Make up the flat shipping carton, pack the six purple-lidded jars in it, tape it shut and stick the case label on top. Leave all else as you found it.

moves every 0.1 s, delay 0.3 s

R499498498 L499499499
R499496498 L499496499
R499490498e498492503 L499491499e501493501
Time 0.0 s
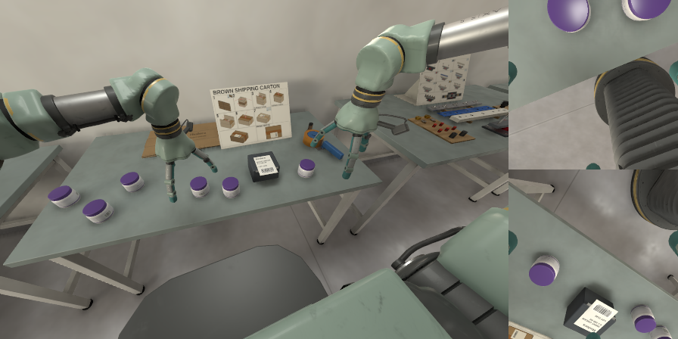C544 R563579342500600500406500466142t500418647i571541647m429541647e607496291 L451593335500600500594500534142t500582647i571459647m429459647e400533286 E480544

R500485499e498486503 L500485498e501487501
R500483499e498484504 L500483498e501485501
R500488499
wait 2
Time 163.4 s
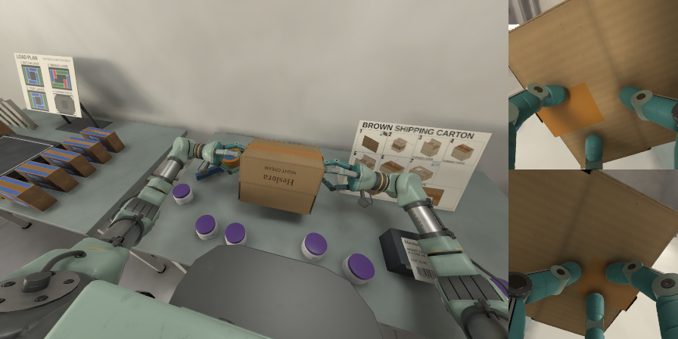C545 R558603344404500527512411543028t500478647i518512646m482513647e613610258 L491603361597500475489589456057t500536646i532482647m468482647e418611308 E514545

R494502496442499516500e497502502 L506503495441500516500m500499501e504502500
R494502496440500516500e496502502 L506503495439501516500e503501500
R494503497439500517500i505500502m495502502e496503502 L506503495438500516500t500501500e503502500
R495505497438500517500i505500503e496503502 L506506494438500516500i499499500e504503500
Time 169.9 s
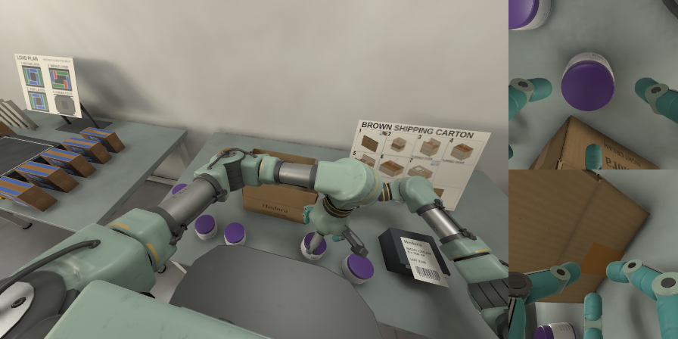C545 R568630339413544523543590489028t500478646i520511647m481511647e621602255 L547622299499600500438499422086t500551647i544475647m456475647e485581324 E514545

hold
hold
hold
hold
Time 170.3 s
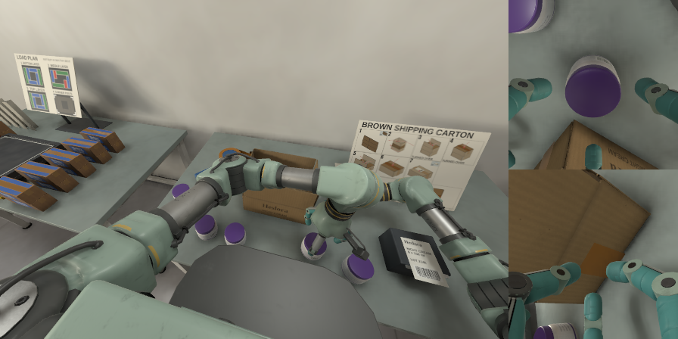C545 R568629339413544523543590489028t500478646i520511647m481511647e621602255 L548624299499600500438500422086t500551647i544475647m456475647e486583323 E514545

R498498499 L498499500
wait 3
L498506499500501499500
L498514499t500497500i498501500m503501500
L498521499t500496499i495503499m506503499
L499523499t500497500i498502500m503501500e496528489
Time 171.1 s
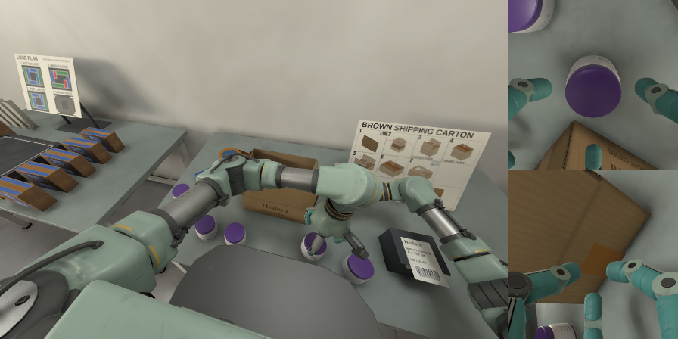C545 R568629339413544523543590489028t500478646i520511647m481511647e621602255 L548624299499600500438500422086t500551647i544475647m456475647e485583323 E514545

L499521499t500496500i496503500m504503500
L499517499t500489499i487508498m513507498
L499511499t500495500i496502500m504503500
Lt500495500i496502500m504502500
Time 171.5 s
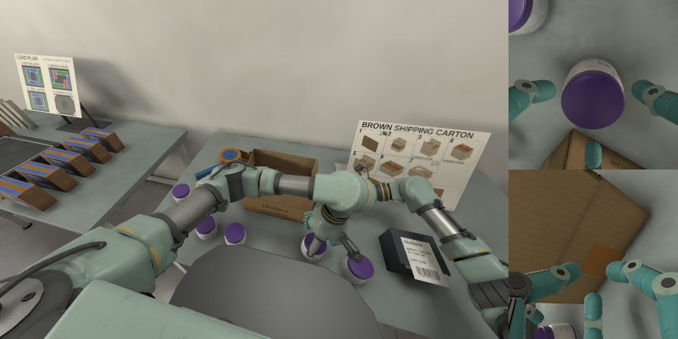C545 R568629339413544523543590489028t500478646i520511647m481511647e621602255 L548630299500600500437500422078t500547647i541477647m460477646e484588321 E514545

Lt500497500i495503500m504502500
Lt500488497i485509496m515508496
Lt500482495i477513492m522513492
Lt500484496i480512493m519511493
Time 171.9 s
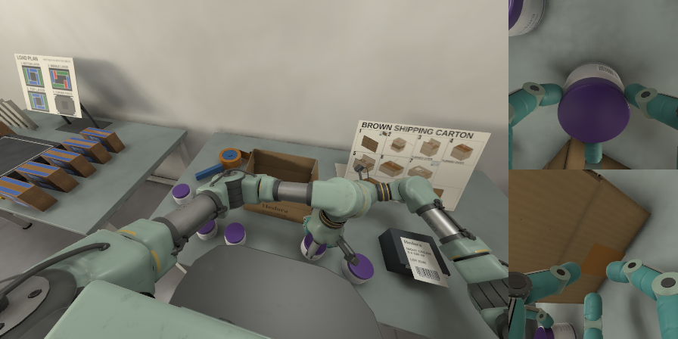C545 R568630339413544523543590489028t500478646i520511647m481511647e621603255 L548634299500600500437500422063t500540646i534480646m466481646e484594319 E514545

Lt500487497i483510495m516510495
Lt500489498i485509496m514508496
Lt500491498i487508496m512507497
Li488507497m511507497
Lt500492498i489507497m510506497
Lt500493498i490506497m509506497
L499498499m509505498
L499492499
L499484499t500492498i489507497m510506497
L499470499t500491498
L497460499m511507497e504465514
L492453502501499500500e499459517
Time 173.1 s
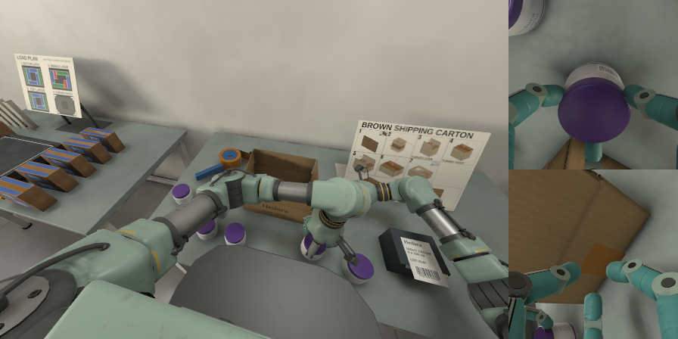C545 R568630339413544523543590489028t500478646i520511647m481511647e621603255 L548634299500600500437500422059t500539646i532481646m468482646e484593319 E514545

L485451504502499500500e494456518
L477448508503498501500e488448520
L472444511503498502500e481436522
L468440514504497502500e475429521
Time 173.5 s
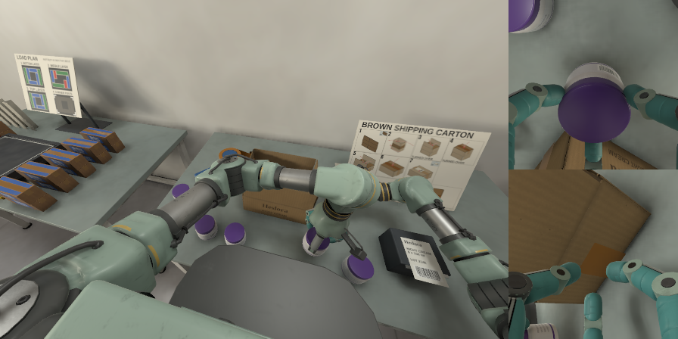C545 R568629339413544523543590489028t500478646i520511647m481511647e621602255 L547623299500600500438500422059t500539646i533482646m468482646e484584323 E514545

L466439517504497503500
L465440522505497503500
L465443528505496503500
L466448536505496503500e462441505
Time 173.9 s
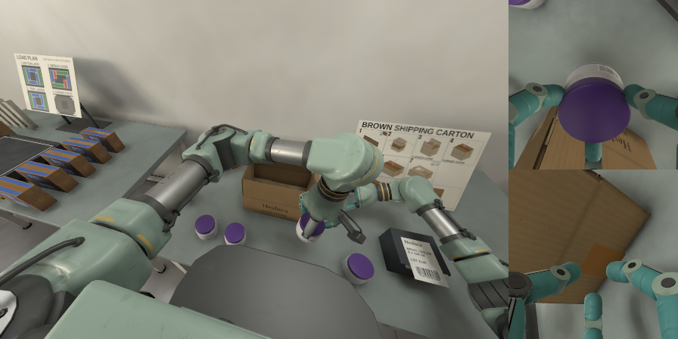C545 R568629339413544523543590489028t500478646i520511647m481511647e621602255 L538604304499600505440503420059t500539646i533482646m468482646e478560331 E514545

L467453543506496503500
L470462551506496503500
L472472557506496503500e466473500
L475482563506496503500
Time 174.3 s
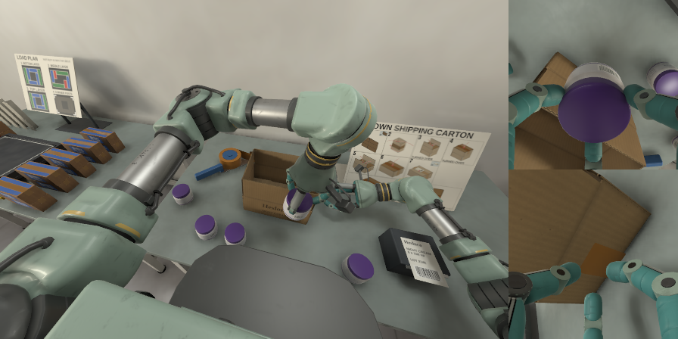C545 R568630339413544523543590489028t500478646i520511647m481511647e621602255 L529590312496599509442505419059t500539646i533482646m468482646e470545333 E514545

L478491567506496502500
L480496567505497502500
L481501565505497502500
L483506557
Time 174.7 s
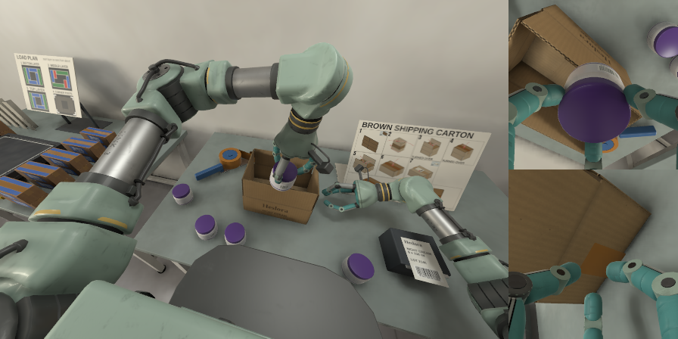C545 R568629339413544523543590489028t500478646i520511647m481511647e622602255 L521581330492599515445508417059t500539646i533482646m468482646e459535333 E514545

L485509548
L490508531
L494505517m509506497
hold
